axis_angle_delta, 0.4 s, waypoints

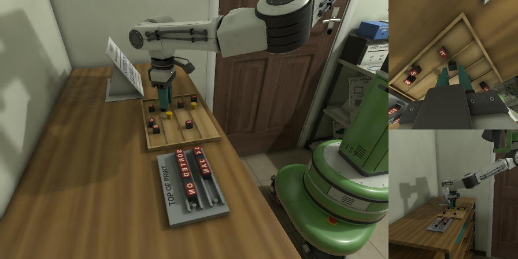R 835 -36 41, 0 0 -100, -40 -92 0, 26. Base. Camera 863 634 412, -15 -79 -59, -98 18 0

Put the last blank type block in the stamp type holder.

position: 0.0 0.0 -0.8; rotation: -0.23 -0.97 -0.11 0.1; gripper: 0.0
base: 0.0 0.0 0.0
